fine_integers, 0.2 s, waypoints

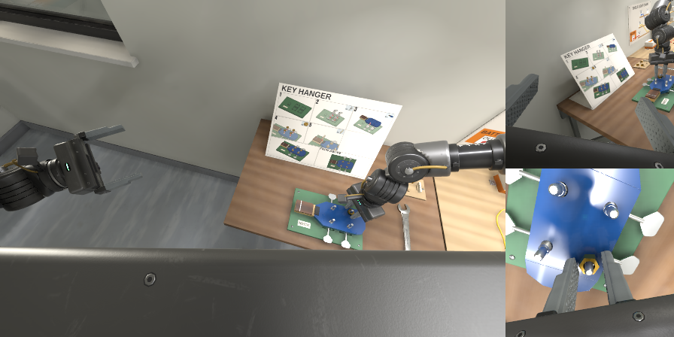R 340 -342 61, 0 0 -100, 95 30 0, 27. L 380 296 356, 47 -88 -7, -83 -41 -39, 110. Base. Camera 117 1 744, 50 0 -87, 1 -100 0
34038,-34159,6067,18536,25336,-35,2714,37969,29575,35563,14841,-13620,17703,11000,0,0,0

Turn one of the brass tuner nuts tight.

34070,-34236,6058,15911,27071,-32,2714,37944,29569,35573,14839,-13624,17705,11000,-5,-1,0
